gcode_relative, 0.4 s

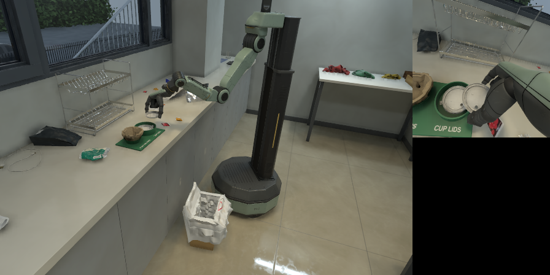R 746 244 912, 24 23 -94, 70 -71 0, 60, tips 20 1 149, 19 108 150, 8 53 82, -14 50 73. Base. Camera 712 1739 1534, -17 -87 -47, -98 17 4

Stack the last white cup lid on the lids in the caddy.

G91 G1 X42.0 Y41.9 Z-18.0 A0.3 B0.5 C0.0 S44.9
